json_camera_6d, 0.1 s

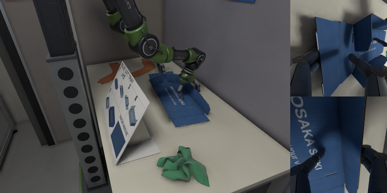R 263 -13 1119, 27 79 56, 94 -35 3, 69, tips 0 -43 146, 12 43 147, -12 42 146. L 134 -160 1343, 32 95 -4, 4 -6 -100, 45, tips 0 31 145, 12 -31 147, -12 -31 146. Base. Camera 625, -4 -85 -53
{"right": {"position": [0.263, -0.013, 1.119], "rotation": [-0.219, -0.511, 0.831, 0.938, -0.346, 0.034], "gripper": 0.069, "thumb": [0.000, -0.043, 0.146], "index": [0.012, 0.043, 0.147], "middle": [-0.012, 0.042, 0.146]}, "left": {"position": [0.134, -0.160, 1.343], "rotation": [0.946, -0.320, 0.054, 0.038, -0.056, -0.998], "gripper": 0.045, "thumb": [0.000, 0.031, 0.145], "index": [0.012, -0.031, 0.147], "middle": [-0.012, -0.031, 0.146]}, "base": [0.000, 0.000, 0.000]}

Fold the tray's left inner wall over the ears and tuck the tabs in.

{"right": {"position": [0.264, -0.008, 1.122], "rotation": [-0.219, -0.510, 0.832, 0.937, -0.348, 0.033], "gripper": 0.071, "thumb": [0.000, -0.045, 0.146], "index": [0.012, 0.043, 0.147], "middle": [-0.012, 0.043, 0.146]}, "left": {"position": [0.134, -0.160, 1.343], "rotation": [0.946, -0.320, 0.053, 0.038, -0.055, -0.998], "gripper": 0.044, "thumb": [0.000, 0.031, 0.145], "index": [0.012, -0.030, 0.147], "middle": [-0.012, -0.030, 0.146]}, "base": [0.000, 0.000, 0.000]}
